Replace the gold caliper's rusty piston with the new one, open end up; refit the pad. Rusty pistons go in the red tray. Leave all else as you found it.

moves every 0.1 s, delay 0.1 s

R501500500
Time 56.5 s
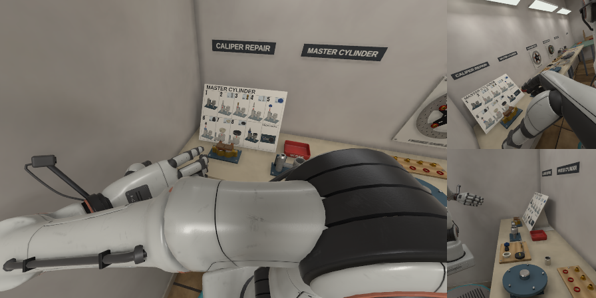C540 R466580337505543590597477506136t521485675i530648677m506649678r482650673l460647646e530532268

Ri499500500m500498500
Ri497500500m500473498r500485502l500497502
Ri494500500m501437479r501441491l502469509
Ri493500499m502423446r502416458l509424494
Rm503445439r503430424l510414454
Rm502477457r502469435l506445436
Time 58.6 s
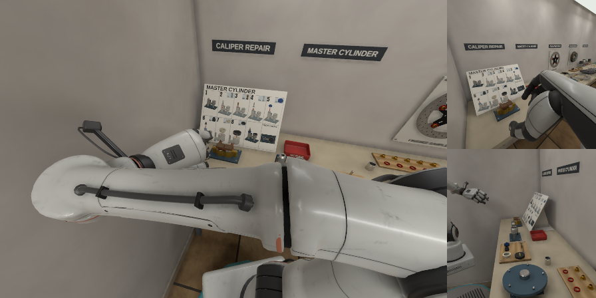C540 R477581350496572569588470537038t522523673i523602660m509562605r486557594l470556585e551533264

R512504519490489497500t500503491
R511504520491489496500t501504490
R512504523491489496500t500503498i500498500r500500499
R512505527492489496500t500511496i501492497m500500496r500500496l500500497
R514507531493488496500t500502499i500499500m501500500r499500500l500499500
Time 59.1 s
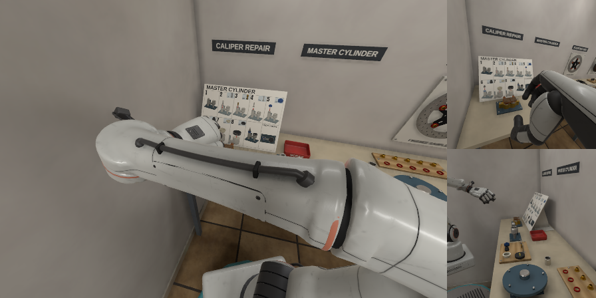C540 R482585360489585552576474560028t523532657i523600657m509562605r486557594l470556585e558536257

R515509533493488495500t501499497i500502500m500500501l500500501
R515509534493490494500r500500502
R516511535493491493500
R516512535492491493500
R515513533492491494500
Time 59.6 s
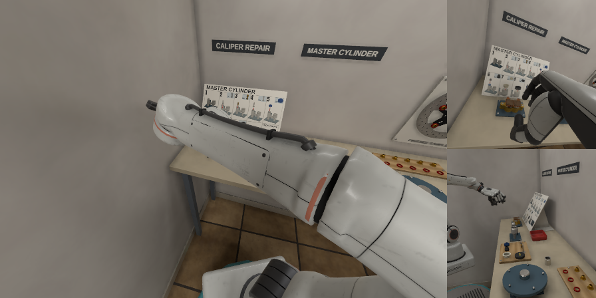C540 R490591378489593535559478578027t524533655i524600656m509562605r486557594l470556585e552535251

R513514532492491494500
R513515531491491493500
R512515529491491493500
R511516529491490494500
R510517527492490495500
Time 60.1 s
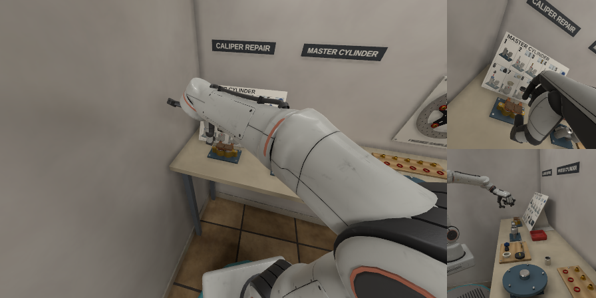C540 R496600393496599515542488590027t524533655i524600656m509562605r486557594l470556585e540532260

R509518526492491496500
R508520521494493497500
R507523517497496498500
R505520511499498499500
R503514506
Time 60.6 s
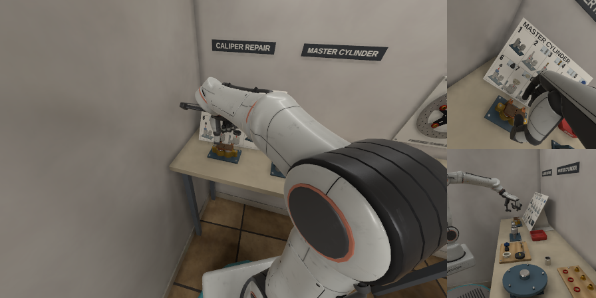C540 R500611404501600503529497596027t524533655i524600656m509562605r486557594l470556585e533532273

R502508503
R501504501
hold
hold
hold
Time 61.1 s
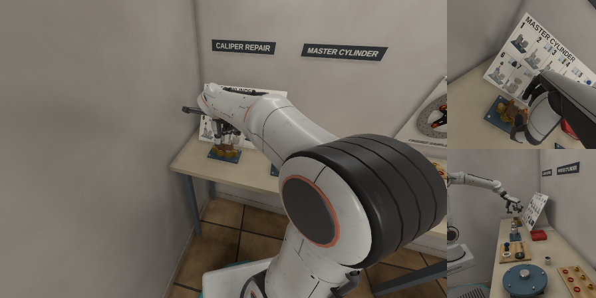C540 R501614406501600503529497596027t524533655i524600656m509562605r486557594l470556585e533532276

hold
hold
R501499499
hold
R501499499
R501499499
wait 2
R501503499
R503509500
R504517500500501500500
R504522500
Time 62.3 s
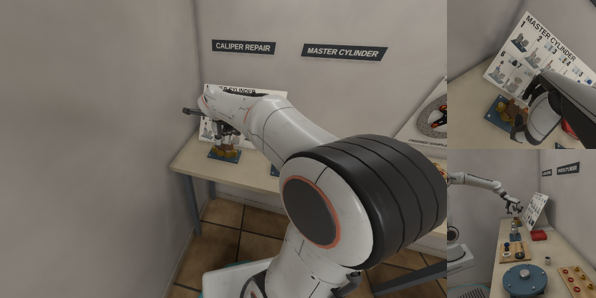C540 R502617406501600503529497596027t524533655i524600656m509562605r486557594l470556585e532532276

R504522499
R503516499
R501508499
R500502500
hold
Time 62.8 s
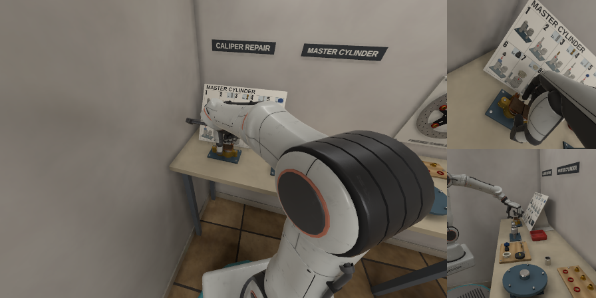C540 R502625406501600503529497596027t524533655i524600656m509562605r486557594l470556585e532533278

hold
Rt500503500
Rt501508500i501495500
hold
Ri500495500
Rt499497500i500495500
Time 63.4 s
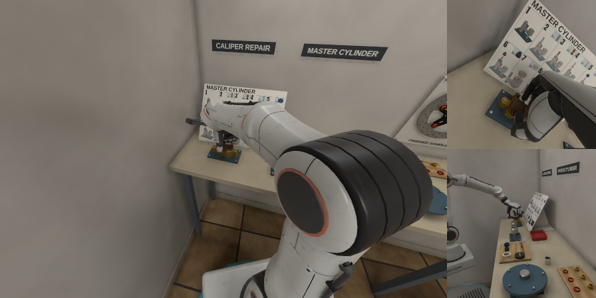C540 R502625406501600503530497595018t524539655i524595656m509562605r486557594l470556585e532533278

Ri500495500
Ri501495500
Ri501495500
R501500499t501502500i500499500
Rt501506499i500498498m500500499r500500498l501500499
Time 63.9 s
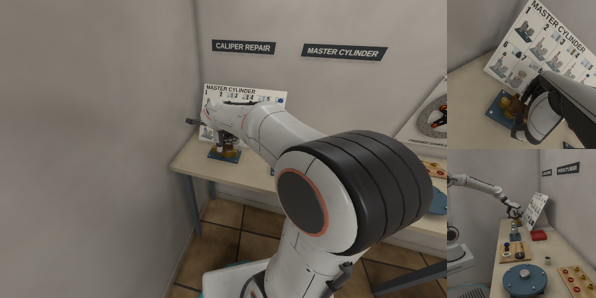C540 R502625406501600503529497595019t523536655i525590657m509562605r486557594l470556585e532533278

Rt501509498i501494497m500500496r500500496l501500496
Ri501494497m500500495r500500496
Rt501508498i501492497m500500495r500500496l501500496
Rt501509498m500500495r500500496l501501496
Rt500510497i501491496m500500496r500500496
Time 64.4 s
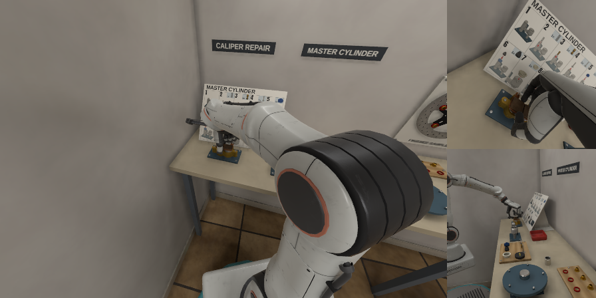C540 R502626406501600503529497595016t524539655i525590657m509562599r486557588l470556579e532533278

R501499500t501510497i502490496m500500496r500501496l500501497
R501498500t501511496i502489495m500500496r499501496l500501497
R501497500
R500495499t501512496i502488495m500501496r499501497l500501497
R500493499
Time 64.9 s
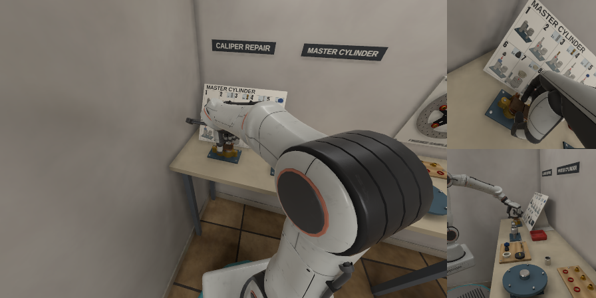C540 R503625406501600503529497596016t524539655i525590657m509562593r486557583l470558575e532533278

R500492499m500501497r500502498l500501498
R501490500
R501487500m500501499r500502498l500501499
R500486496
R499488491
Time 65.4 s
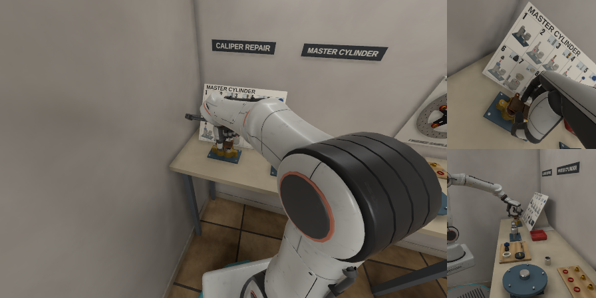C540 R503620406501600503530497595017t524539655i525590657m509564590r486560580l469559573e532532277

R497492481r499502499
R494497469
R492499458
R491500453
R492509459
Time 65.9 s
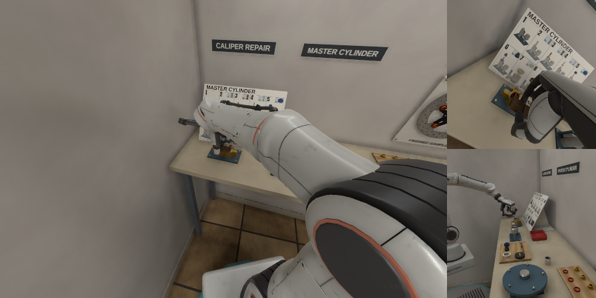C540 R499618391501600504530496595017t524539655i525590657m509564589r485561579l469559573e537532266

R494521472
R497534486
R500540495
R501538498
R501526499
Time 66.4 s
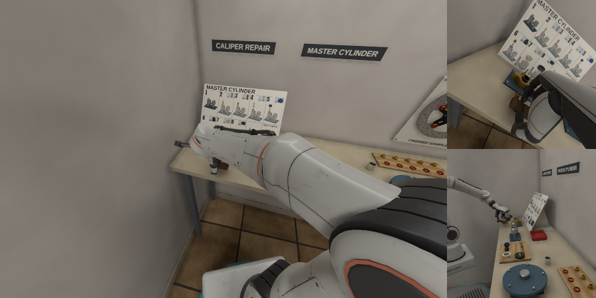C540 R497633380501600503529497595017t524539655i525590657m509564590r485561579l469559573e540532261

R501513500
hold
hold
Rt500512495m500500499
R500499499t500506498i501494498
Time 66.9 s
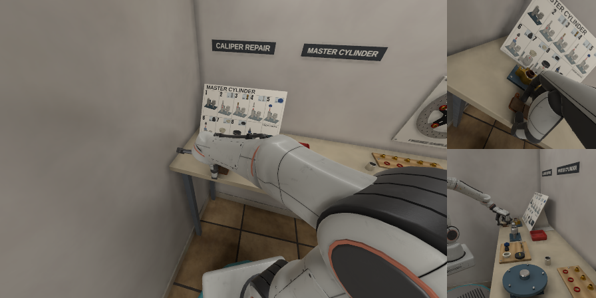C540 R497639380501600503529497595017t524539655i525590657m509564589r485561579l469559573e538532263

Rt500499500i500501500m500500501
Rm500500501
R501498500t500498500i500502500
Rt500497500i500503500
Rt499495500i499507500m500499504r500499502l500499502
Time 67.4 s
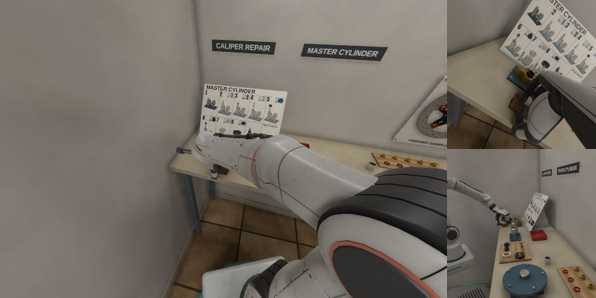C540 R497638380501600503529497595019t524537655i525592657m509564590r485561579l469559573e538532263

R500498500t500498499i499505499m500499508r500500505l501497507
R500496500m500500508r501496506l501498505
R501489499t500501500m500500509r500497509l502497505
R501480500t500501500m500499507r500498507l501498504
R501468501m500499506r500500506l501498504
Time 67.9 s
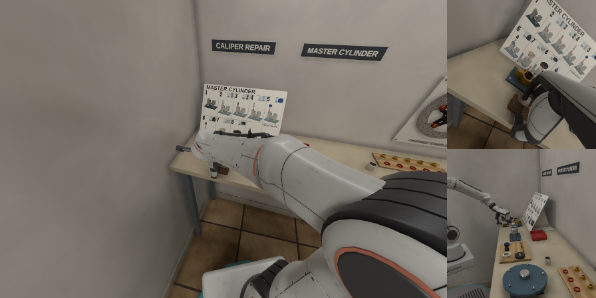C540 R497635380501600503529497595024t524535655i524597656m509563601r486557588l469556579e539532262

R501462504500501500500r500500503
R502466514500503500500r500500502l501500502
R502475525500504500500
R503487538499506500500r500500501l500501502
R504496545500508500500
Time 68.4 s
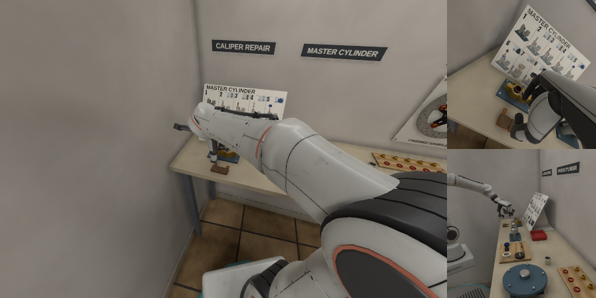C540 R498619388501600503534497594023t524535655i524597656m509562605r486557593l470555584e539532262

R504500542500508500500
R503502533501506500500
R503510521
R502518509502501499500
R501517502
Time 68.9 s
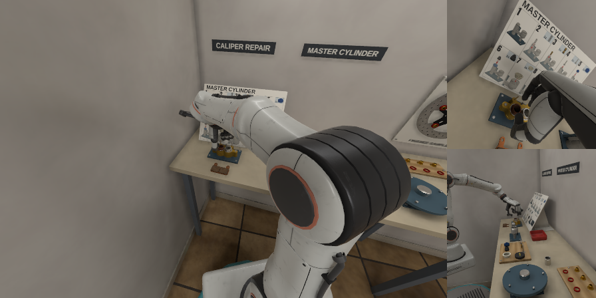C540 R499623406502600502544497590023t524535655i524597656m509562605r486557594l469555585e530533281

R500513499501500500500
R500507499
R501503499
hold
hold
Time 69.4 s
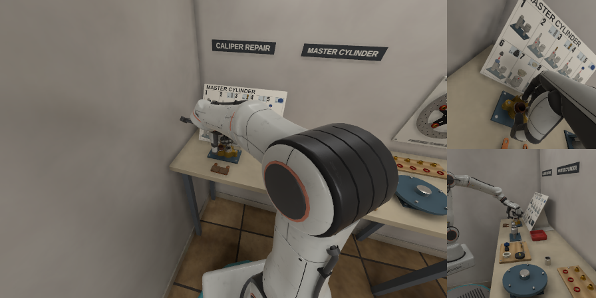C540 R499627406502600503544497590023t524535655i524597656m509562605r486557594l469555585e529533282

hold
R500500499t500505500i500495500
hold
R500500500t500505500i500495500
R500500500i501495500
R501502499i501495500
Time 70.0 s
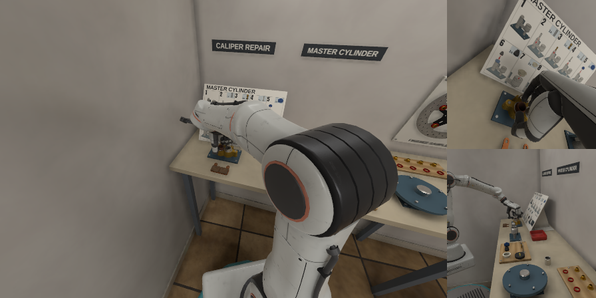C540 R499627406502600503544497590016t524540655i524593657m509562605r486557594l469555585e529533282

R501504499t500502500i500495500
R501504499t500503500i499500500
R500505499i500501500
R500504499t500499500i500498499
R501504499t501506497i502490496m500500498r500500498l501500498
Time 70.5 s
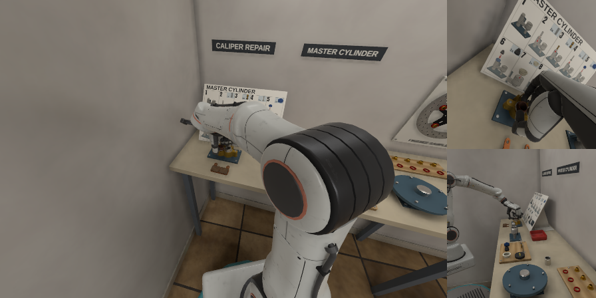C540 R499629406502600503544496590012t524543654i525591657m509562605r486557594l469555585e529533283

R501504499t502514494i503482492m500500495r500500496l501501496
Rt503521491i504478489r500500496
R500501498m500500495r500500496l501501496
R500499498i504479491m500500496r500500496l501501497
Rm500500496r500501496l501501497
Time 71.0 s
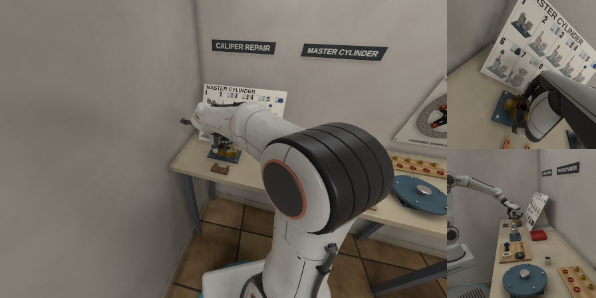C540 R499629406502600503544497590010t524544654i525589655m509562599r486557588l470557580e529534283

Rm500500496r500501496l500501497
Rm500500496r500501496l500501497
Rm500500496r500501496l500501497
R500499498m500500496r499501496l500501497
R500497498
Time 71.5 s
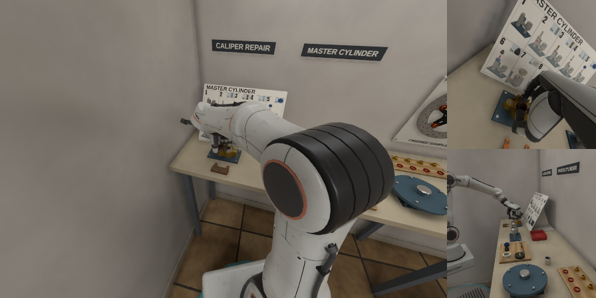C540 R499629406502600503544497590010t524544654i525589656m509562592r486559582l470558575e529533282

R500496499m500502497r499502498l500501498
R500494499
R500490499
R500487499
R500483499
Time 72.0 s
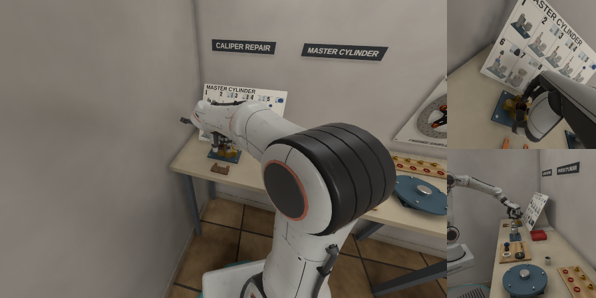C540 R499627406502600503544497590011t524544655i525588657m509564589r485560580l469560572e529533282

R500480499
R500477499
R500481499
R501491499
R501500500
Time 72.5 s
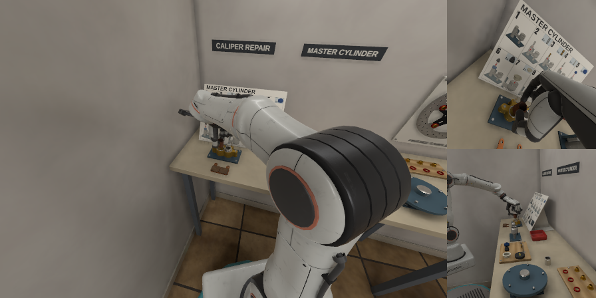C540 R499619406502600503544496590011t524544655i526588657m509564589r485560580l469560572e530533280

hold
R500501499
R501498499t503519491i503482490r500501499
R502491499t502515492i502485492
R504482500501501501500t502513494i502487494
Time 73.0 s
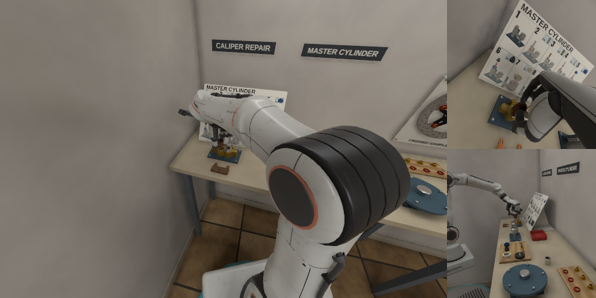C540 R499619406502600503544497590011t525544655i525588657m509564589r486561580l469560572e530533280

R512477501503502502500t501512495i502489495
R522477502505503504500t501511495i502490495
R533481503509505507500t500510496i501491496
R542483503512506508500t500509496
R547483501513507508500i501492496
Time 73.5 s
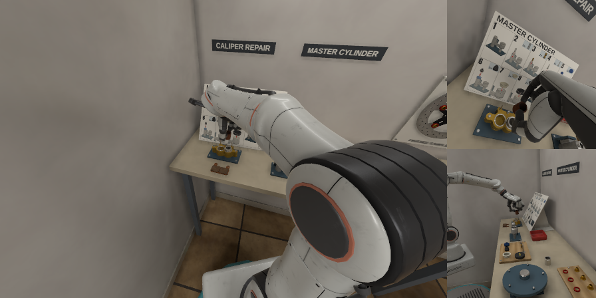C540 R510608408494599514550491586012t525543654i525588656m509564589r486561579l469560572e534532273

R551482500514508508500i501492497
R552483497514508508500t501509496
R551485494513508507500
R551488493512508505500
R551492493509508502500
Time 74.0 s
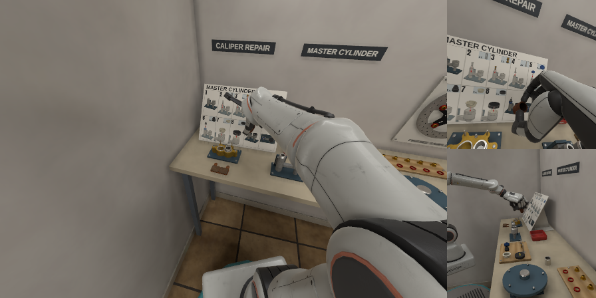C540 R537599409483591539563480575012t525543654i525588657m509564589r486561579l469560572e537533256

R550499496503508499500
R551504499499507496500
R550511503494506494500
R549515505490504493500
R547520507487502492500
